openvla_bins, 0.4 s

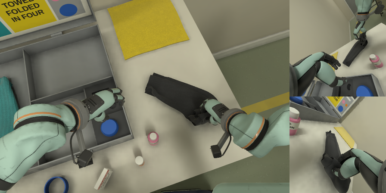R 185 59 637, 4 34 94, -39 -86 32, 4, tips 13 33 102, 18 49 104, 4 50 104. L -79 33 533, 14 26 96, -62 77 -12, 35, tips 12 -15 104, 18 -63 106, 3 -63 105. Base. Camera 666, -5 -37 -93

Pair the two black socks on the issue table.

124 117 124 97 135 107 0 128 128 128 128 128 128 128 128 128 128 128 128 128 128 128 111 128 128 128 128 128 128 128 128 128 128 128 128
